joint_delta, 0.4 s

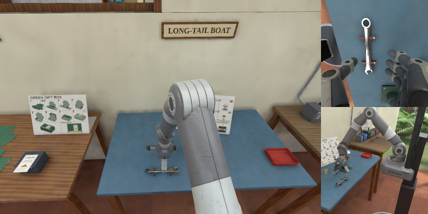R joints -13 42 0 112 -7 29 9, 548 115 81, 1 0 -100, 100 -6 1, 80, tips 0 -60 176, 30 43 178, 0 43 178, -30 45 178. Torso joints 807. Base. Camera 26 154 928, 78 -2 -63, -3 -100 0

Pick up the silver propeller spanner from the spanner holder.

R485501505527499466502467t500518500i500485500m500485500r500482500 B500500500
